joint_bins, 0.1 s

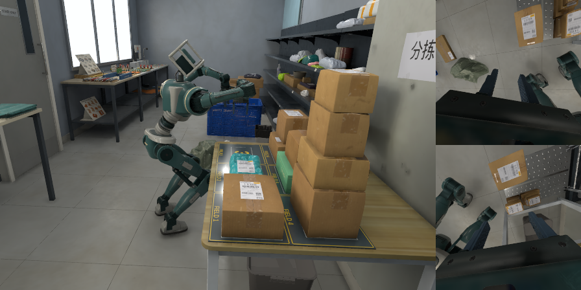R joints 110 39 -99 107 106 -92 12, 423 -152 841, -2 -3 -100, 81 -58 0, 84. L joints 119 14 -101 102 103 -89 28, 416 23 871, 22 15 -96, -80 -53 -27, 44. Torso joints 186. Base. Camera -752 -1794 1307, 49 81 -34, 86 -51 3

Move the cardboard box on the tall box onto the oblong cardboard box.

128 128 128 128 128 128 128 194 128 128 128 129 128 128 128 102 128 129 129 128
